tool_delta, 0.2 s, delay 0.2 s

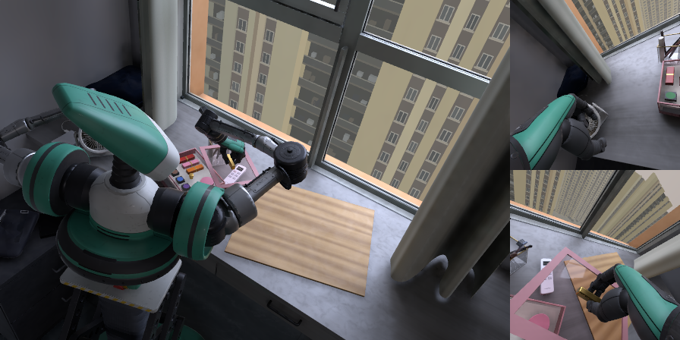R 42 1029 1174, 0 100 -1, 94 0 34, 9, tips 15 34 124, 24 58 126, 6 58 125, -10 43 56, -22 42 51. L -388 1016 1260, 1 100 0, -10 0 -100, 23, tips 15 -21 124, 15 -73 126, 7 -44 74, -10 -40 66, -22 -39 60. Base. Camera 2046, 8 67 74, 99 -13 0

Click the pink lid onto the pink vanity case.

R564422494501500479491t502520493i497488495m500491495r500500500l501500501 L500500500500500500501t500500500i500500500m500500500r500500499l501500500 B500500500
